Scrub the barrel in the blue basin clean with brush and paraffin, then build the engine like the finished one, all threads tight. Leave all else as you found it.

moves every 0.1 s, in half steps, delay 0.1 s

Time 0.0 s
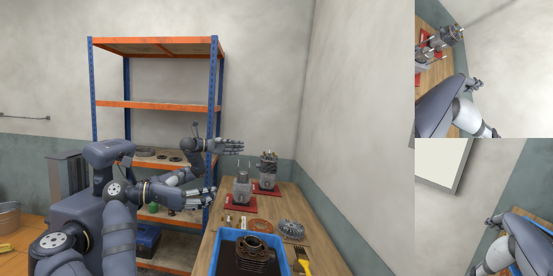C511 R495560390572483567569523432096t515488623i521606624m504606625r487607622l472604602e459626330 L534547471586483452449474418096t515512623i521394624m504394625r487393622l472396602e490602531

hold
R500498500 L500498500
R500492500e500494500 L500492500e500494500
R500486500e500486500 L500486500e500486500
R498480500e500480500 L498480500e500480500
R498474500e500474500 L498474500e500474500
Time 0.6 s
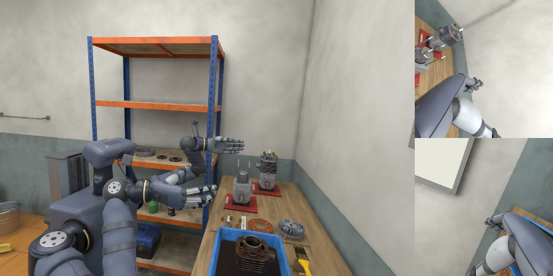C511 R495558390572483567569523432096t515488623i521606624m504606625r487607622l472604602e459624330 L534545471586483452449474418096t515512623i521394624m504394625r487393622l472396602e490600530

R500466500e500468500 L500466500e500466500
R500460500e500462500 L500462500e500460500
R500456500e500456500 L500456500e500456500
R500452500e500452500 L500450500e500454498
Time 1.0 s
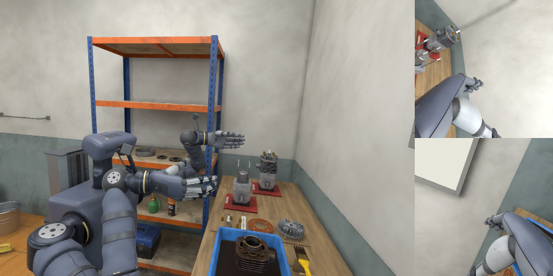C511 R495551390572483567569523432096t515488623i521606624m504606625r487607622l472604602e459617330 L534538471586483452449474418096t515512623i521394624m504394625r487393622l472396602e490593530

R500452500e502452500 L498450500e502454496
R498452498e502452502 L498452500e502454498
R498452500e500454502 L500454500e500454500
R500456500e500456500 L500458500e500456500
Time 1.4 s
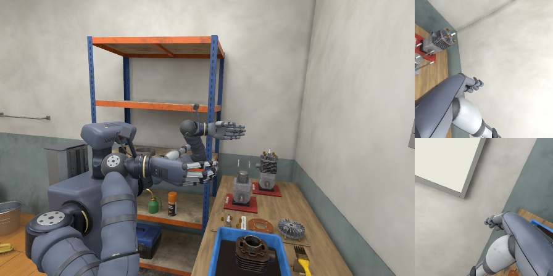C511 R495541390572483567569523432096t515488623i521606624m504606625r487607622l472604602e460606330 L534528471586483452449474418096t515512623i521394624m504394625r487393622l472396602e490583530

R500456500e500456500 L500456500e500456500
R500456500e500456500 L500456500e500456500
R500456500e500456500 L500456500e500456500
R500458500e500458500 L500456500e500456500
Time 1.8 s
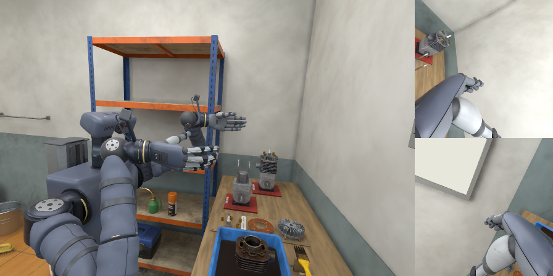C511 R495530390572483567569523432096t515488623i521606624m504606625r487607622l472604602e460596330 L534517471586483452449474418096t515512623i521394624m504394625r487393622l472396602e490573530

R500456500e500458500 L500456500e500456500
R500456500e500456500 L498456500e500456500
R498458500e500458498 L498458500e500458500
R498460500e500460498 L500460500e500460500
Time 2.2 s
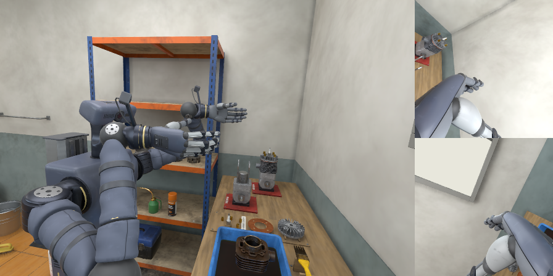C511 R495520390572483567569523432096t515488623i521606624m504606625r487607622l472604602e460586330 L534507471586483452449474418096t515512623i521394624m504394625r487393622l472396602e490563530

R500458500e500458500 L500458500e500458500
R500458500e500458500 L500458500e500458500
R500458500e500458500 L500458500e500458500
R500458500e500460500 L500458500e500458500
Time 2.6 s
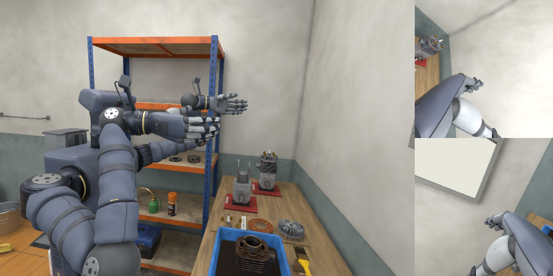C511 R495511390572483567569523432096t515488623i521606624m504606625r487607622l472604602e460577330 L534498471586483452449474418096t515512623i521394624m504394625r487393622l472396602e490554530

R500456500e500458500 L500456500e500456500
R498456500e500456500 L498456500e500456500
R498456500e500456500 L498456500e500456500
R500454500e500456500 L500456500e500456500
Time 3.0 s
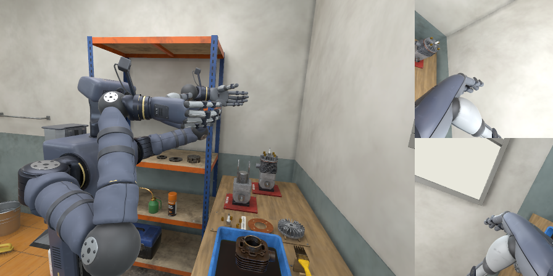C511 R495502390572483567569523432096t515488623i521606624m504606625r487607622l472604602e460567330 L534488471586483452449474418096t515512623i521394624m504394625r487393622l472396602e490544530

R500456500e500456500 L500456500e500456500
R500458500e500458500 L500456500e500456500
R500458500e500458500 L500458500e500456502
R500456500e500456500 L500456500e500456500
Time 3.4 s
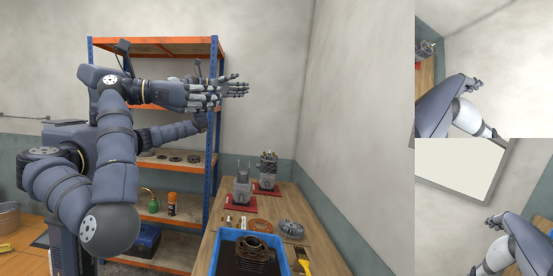C511 R495492390572483567569523432096t515488623i521606624m504606625r487607622l472604602e460558330 L534479471586483452449474418096t515512623i521394624m504394625r487393622l472396602e490534530

R500454500e500456500 L500454500e500456500
R500456500e500456500 L498456500e500456500
R498456500e500456500 L498456500e500456500
R498456500e500456500 L500456500e500456500
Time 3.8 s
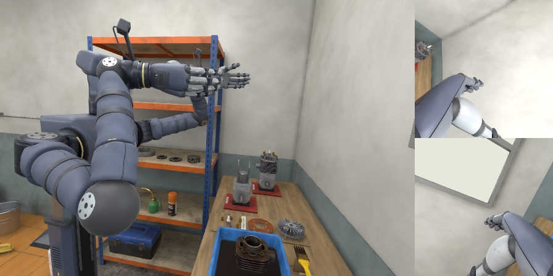C511 R495482390572483567569523432096t515488623i521606624m504606625r487607622l472604602e460548330 L534469471586483452449474418096t515512623i521394624m504394625r487393622l472396602e490525530

R500454500e500456500 L500456500e500456500
R500456500e500456500 L500456500e500456500
R500458500e498458498 L500458500e500458502
R500464500e498462496 L500462500e498460504
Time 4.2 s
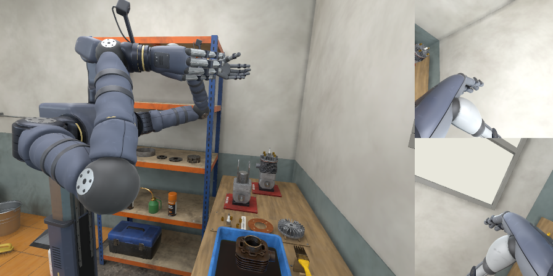C511 R495472390572483567569523432096t515488623i521606624m504606625r487607622l472604602e460538330 L534459471586483452449474418096t515512623i521394624m504394625r487393622l472396602e490515530

R500470500e498470498 L500470500e498466504
R500476498e498476498 L498476500e500474502
R500482498e498484500 L500482500e500482502
R500490500e500490500 L500490500e500488498
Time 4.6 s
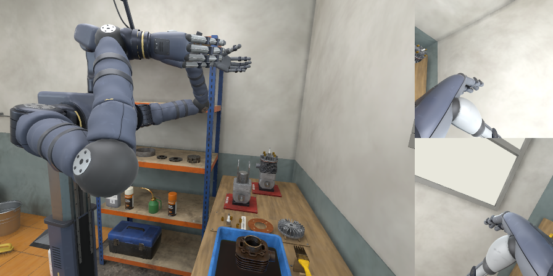C511 R495465390572483567569523432096t515488623i521606624m504606625r487607622l472604602e459531330 L534452471586483452449474418096t515512623i521394624m504394625r487393622l472396602e490507531

hold
L500498500
hold
hold
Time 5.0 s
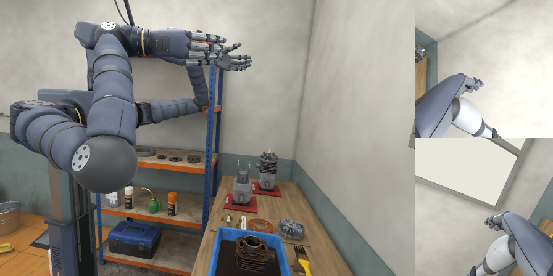C511 R495464390572483567569523432096t515488623i521606624m504606625r487607622l472604602e459530330 L534451471586483452449474418096t515512623i521394624m504394625r487393622l472396602e490506531

hold
L500500498
L502504496
L504510494502502504500
L508518490502504506500
L511526486502506506500e508518492
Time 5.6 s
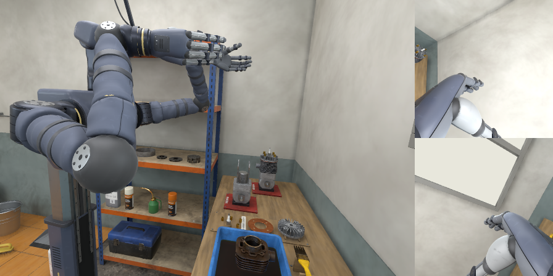C511 R495464390572483567569523432096t515488623i521606624m504606625r487607622l472604602e459530330 L534452471586484451449474418096t515512623i521394624m504394625r487393622l472396602e490506530

L513534481504506508500e512526489
L517542479504508510500e511530487
L519550475505510512500e511534486
L519560473505510516500e512540489
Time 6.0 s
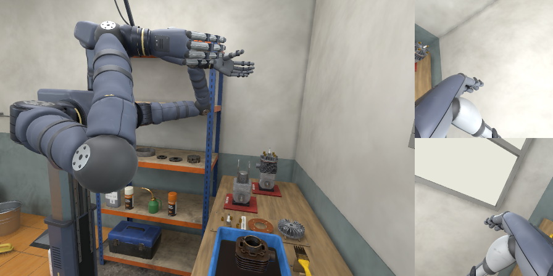C511 R495464390572483567569523432096t515488623i521606624m504606625r487607622l472604602e459530330 L536459467585490448447473420096t515512623i521394624m504394625r487393622l472396602e492512528

L519570471503510518500e511544486
L519578469503512520500e511550486
L517586467505514522500e507558486
L517594467503514522500e505566482
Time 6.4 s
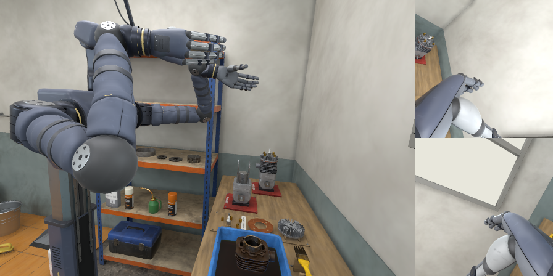C511 R495464390572483567569523432096t515488623i521606624m504606625r487607622l472604602e459530330 L541476460580503440444468424096t515512623i521394624m504394625r487393622l472396602e495522525

L513600467501514524500e501570482
L507606468503516526500e495572486
L501610470501516528500e491574482
L495616472499514530500e485580485
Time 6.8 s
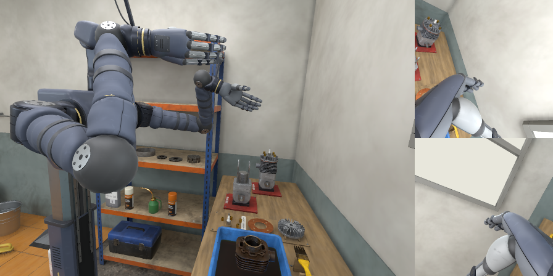C511 R495464390572483567569523432096t515488623i521606624m504606625r487607622l472604602e459530330 L544498452570518431442459430096t515512623i521394624m504394625r487393622l472396602e495537522

L489620474499514530500e477582485
L483622477499514530500e469586487
L477624481497514532500e461588488
L469622485495514532500e454586490
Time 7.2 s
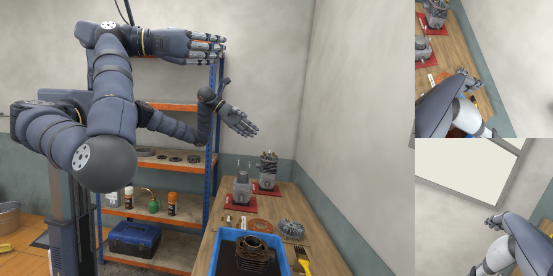C511 R495464390572483567569523432096t515488623i521606624m504606625r487607622l472604602e459530330 L541526446556532424445445437096t515512623i521394624m504394625r487393622l472396602e490555519

L461622488495512532500e446584492
L454620492495510532500e438582493
L448618496493510534500e430578493
L442614498493508534500e422572497
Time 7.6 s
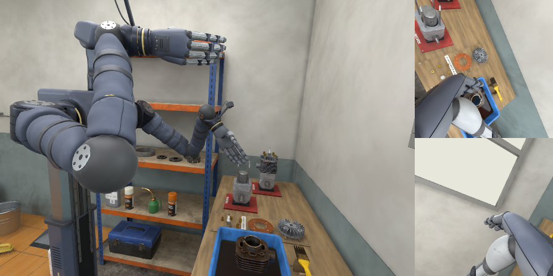C511 R495464390572483567569523432096t515488623i521606624m504606625r487607622l472604602e459530330 L534550443542540418454432443096t515512623i521394624m504394625r487393622l472396602e478574517

L436610503493506534500e416564498
L432608507491504534500e410560500
L426604509491502534500e406552502
L420596511493502534500e402542502
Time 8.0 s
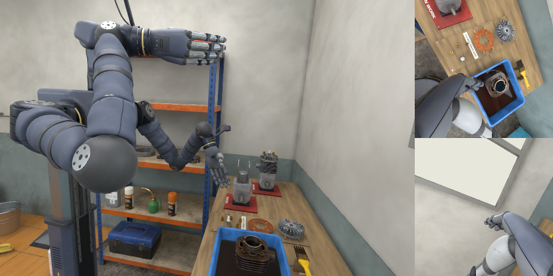C511 R495464390572483567569523432096t515488623i521606624m504606625r487607622l472604602e459530330 L518578444524543413473417451096t515512623i521394624m504394625r487393622l472396602e459589517

L417588514493500534500e400532502
L415582516493498534500e400526502
L415574518493498532500e402518504
L415566520495496530500e404510504
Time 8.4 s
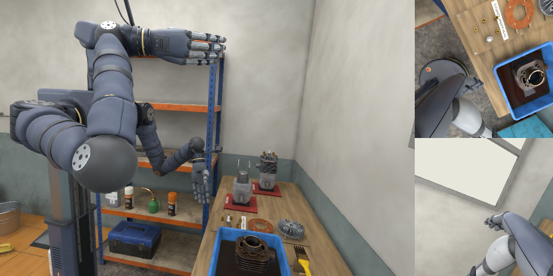C511 R495464390572483567569523432096t515488623i521606624m504606625r487607622l472604602e459530330 L499598446513543411496410456096t515512623i521394624m504394625r487393622l472396602e436597517

L417560520495496528500e406502504
L419552521495496528500e410496504
L421544521497494526500e414492504
L423538521497494524500e420488503
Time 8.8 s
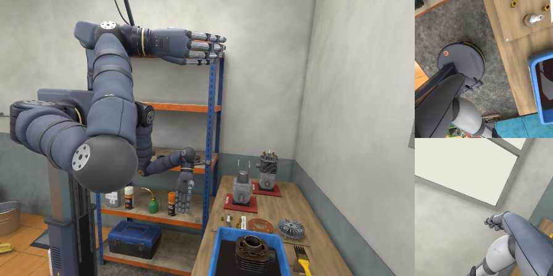C511 R495464390572483567569523432096t515488623i521606624m504606625r487607622l472604602e459530330 L480611451507541409517410460096t515512623i521394624m504394625r487393622l472396602e415598518

L427534521499494522500e426484503
L433528521499496520500e434480503
L439522519499496520500e440478503
L445518518499494518500e446478502
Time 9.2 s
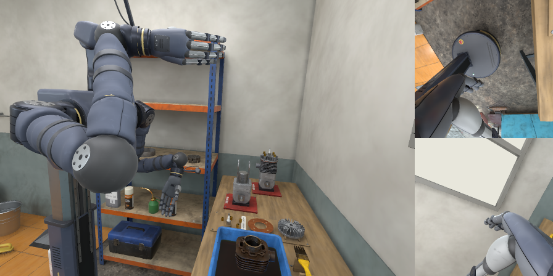C511 R495464390572483567569523432096t515488623i521606624m504606625r487607622l472604602e459530330 L464619455504540409534413463096t515512623i521394624m504394625r487393622l472396602e398594519

L451514516499494514500e452480502
L457512514501496512500e460482502
L464508512500498510500e470484499
L472506509500498508500
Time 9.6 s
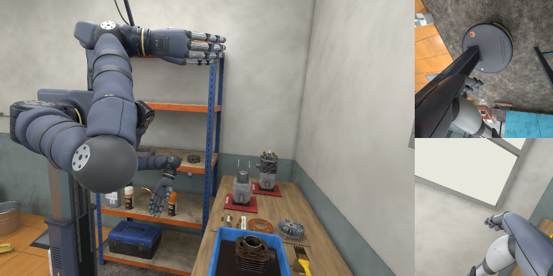C511 R495464390572483567569523432096t515488623i521606624m504606625r487607622l472604602e459530330 L453622459503540408545418466096t515512623i521394624m504394625r487393622l472396602e387590519

R500500500 L478504507500498506500
L486502505500498504500
hold
hold
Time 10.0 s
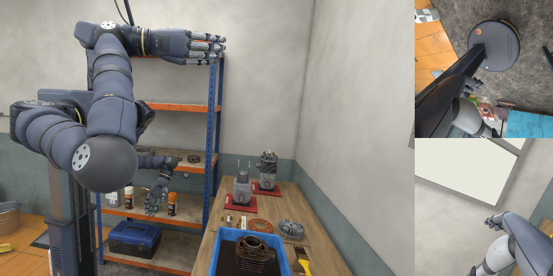C511 R495464390572483567569523432096t515488623i521606624m504606625r487607622l472604602e459530330 L448623461503540409550420466096t515512623i521394624m504394625r487393622l472396602e382587519

L500500500
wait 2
B500500501
B500500507
B500500515
B500500524
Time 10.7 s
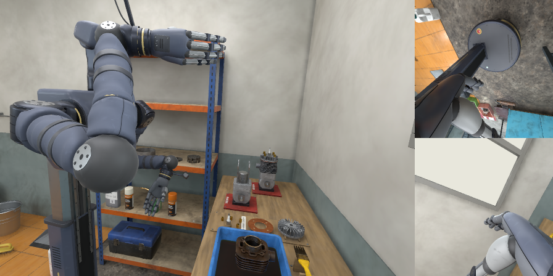C511 R495464390572483567570523432096t515488623i521606624m504606625r487607622l472604602e460530330 L448623461503540409550420466096t515512623i521394624m504394625r487393622l472396602e382587519

B500500531
B500500539
R500500502 B500500546
B500500552
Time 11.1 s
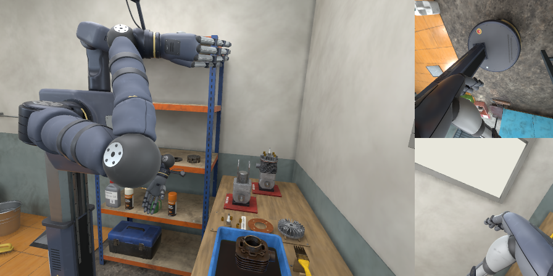C511 R499464401565483574576523439096t515488623i521606624m504606625r487607622l472604602e469530337 L445623466512540409553420471096t515512623i521394624m504394625r487393622l472396602e374587518

R500500502 B500500558
B500500563
L498500502 B500500568
B500500573
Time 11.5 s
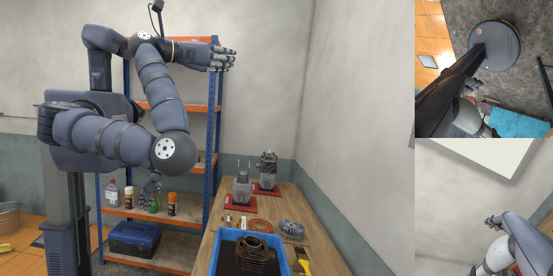C511 R503464418553483583584523451096t515488623i521606624m504606625r487607622l472604602e486530353 L440623474525540412557420480096t515512623i521394624m504394625r487393622l472396602e360587514

B500500576
B500500579
B500500581
B500500582
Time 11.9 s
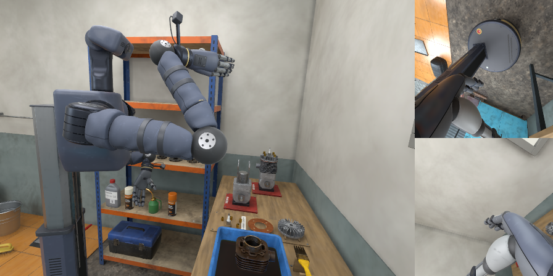C511 R505464447530483594594523474096t515488623i521606624m504606625r487607622l472604602e502530377 L429623486547540421560420495096t515512623i521394624m504394625r487393622l472396602e343587505

R498498502 B500500581
B500500581
B500500580
B500500578
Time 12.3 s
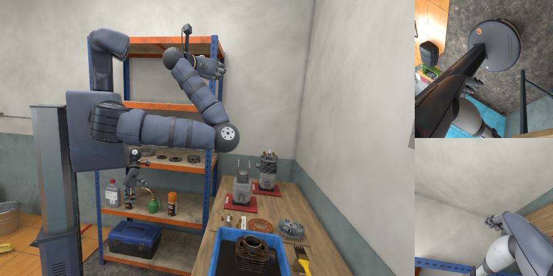C511 R500464472509483598597523495096t515488623i521606624m504606625r487607622l472604602e514529407 L417623493563540433560420508096t515512623i521394624m504394625r487393622l472396602e328587491

B500500574
R500500498 B500500570
B500500566
B500500561
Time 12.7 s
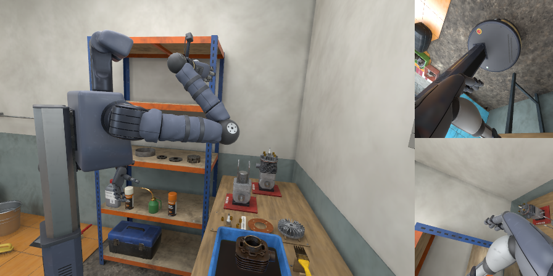C511 R487464499483483597595523520096t515488623i521606624m504606625r487607622l472604602e518529436 L402623498578540452556420523096t515512623i521394624m504394625r487393622l472396602e317587476

B500500555
B500500548
R502500498 L502500500 B500500541
B500500534
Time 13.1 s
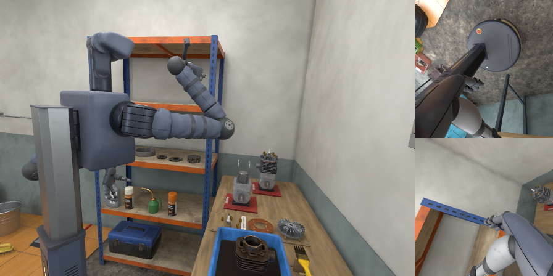C511 R474464515467483593590523536096t515488623i521606624m504606625r487607622l472604602e516529458 L391623499585540466551420532096t515512623i521394624m504394625r487393622l472396602e312587462

B500500527
B500500519
R502500498 B500500510
B502500503
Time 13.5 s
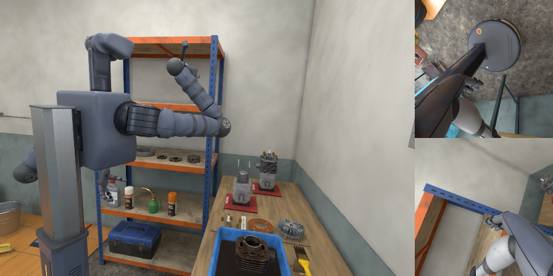C511 R468464522459483590587523544096t515488623i521606624m504606625r487607622l472604602e514530469 L386623499588540474548420537096t515512623i521394624m504394625r487393622l472396602e310587456

B510500497
L502500500 B523500493
B537500489
B547499487
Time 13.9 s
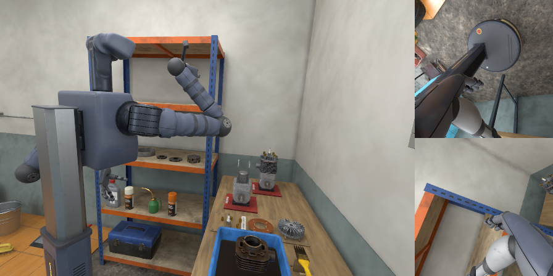C511 R469463524459482590587523544096t515488623i521606624m504606625r487607622l472604602e516530472 L388623502588540474548420536096t515512623i521394624m504394625r487393622l472396602e313587460

B555499484
B560499485
B561499485
B558499484
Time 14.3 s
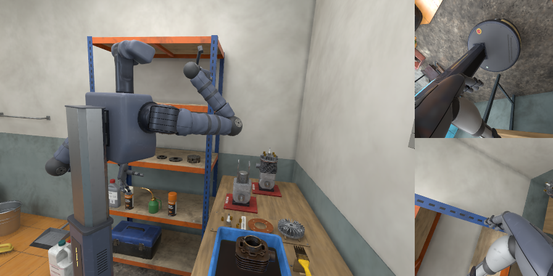C511 R488464541463483591589523540096t515488623i521606624m504606625r487607622l472604602e531530486 L405623523586540470549420534096t515512623i521394624m504394625r487393622l472396602e327587483

B553499486
B545499489
B534500492
B520500495
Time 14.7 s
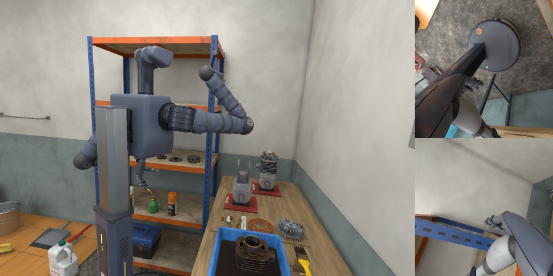C511 R506464557467483593590524536096t515488623i521606624m504606625r487607622l472604602e546530499 L422624542585540465551420532096t515512623i521394624m504394625r487393622l472396602e342587505

B507500497
B501500492
B499500481
B499500468
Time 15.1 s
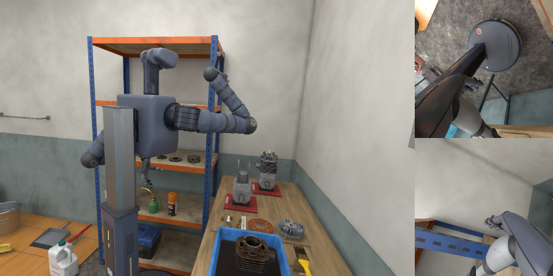C511 R510464559469483593591523535096t515488623i521606624m504606625r487607622l472604602e550530501 L426623545584540464551420531096t515512623i521394624m504394625r487393622l472396602e346587510

R508502502 B500500457
B501500447
L502500500 B500500439
L500500498500502500500 B500500432
